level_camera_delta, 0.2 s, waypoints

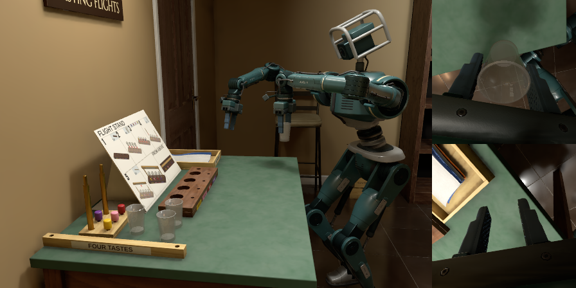R 55 350 1711, -18 95 -24, 60 30 74, 35. L 284 324 1510, 1 100 1, 62 -1 79, 51. Base. Camera 488, -1 25 97, 100 3 0

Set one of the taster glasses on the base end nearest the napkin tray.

R500500500 L500500500500500500498 B495529478
